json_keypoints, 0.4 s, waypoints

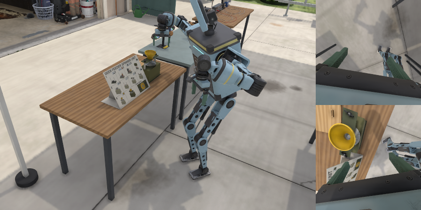R 266 -409 348, 0 0 -100, -95 33 0, 110. L 380 476 381, 0 0 -100, 0 -100 0, 110. Base. Camera 1042 1535 1134, -31 -77 -55, -94 34 5
{"right": {"points": [265.2, -409.5, 467.6, 327.0, -430.5, 347.7, 204.1, -388.1, 347.4]}, "left": {"points": [380.3, 476.3, 501.4, 379.6, 411.5, 381.3, 379.9, 541.5, 381.5]}, "base": [0.0, 0.0, 0.000]}

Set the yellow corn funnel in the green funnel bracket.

{"done": true}
